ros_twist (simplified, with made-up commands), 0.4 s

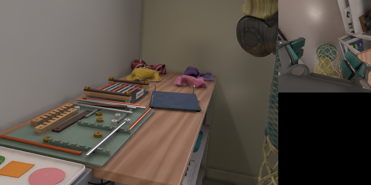R 497 207 253, 0 0 -100, 0 -100 0, 112. Base. Camera 818 308 366, -51 -83 -24, -86 51 5

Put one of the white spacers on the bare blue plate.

twist: {linear: {x: 0.001, y: -0.002, z: 0.001}, angular: {x: 0.00, y: 0.00, z: 0.00}}
gripper: {position: 0.112}
cmd_vel: {linear: {x: -0.001, y: 0.000}, angular: {z: -0.412}}
